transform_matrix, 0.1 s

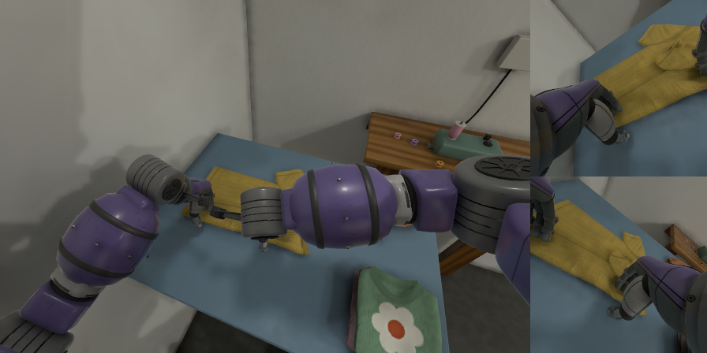R 414 39 34, -17 4 -98, 96 -23 -18, 39, tips 15 20 125, 21 74 126, 4 73 125, -12 74 122. L 455 212 36, -17 1 -98, -98 5 17, 39, tips 15 -19 124, 21 -74 125, 4 -74 125, -13 -74 122. Base. Head 8 48. Camera 152 11 544, 66 9 -74, 14 -99 0
right matrix: 0.235 0.957 -0.172 0.414 0.972 -0.231 0.043 0.039 0.001 -0.177 -0.984 0.034; gripper: 0.039; thumb: 0.015 0.020 0.125; index: 0.021 0.074 0.126; middle: 0.004 0.073 0.125; ring: -0.012 0.074 0.122
left matrix: -0.051 -0.984 -0.173 0.455 -0.999 0.050 0.011 0.212 -0.003 0.173 -0.985 0.036; gripper: 0.039; thumb: 0.015 -0.019 0.124; index: 0.021 -0.074 0.125; middle: 0.004 -0.074 0.125; ring: -0.013 -0.074 0.122
base: 0.000 0.000 0.000
head: 0.139 0.836

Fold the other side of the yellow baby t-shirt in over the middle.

right matrix: 0.234 0.957 -0.171 0.422 0.972 -0.230 0.042 0.040 0.001 -0.176 -0.984 0.039; index: 0.021 0.075 0.125
left matrix: -0.051 -0.983 -0.174 0.459 -0.999 0.050 0.011 0.208 -0.003 0.174 -0.985 0.040; gripper: 0.040; middle: 0.004 -0.075 0.126
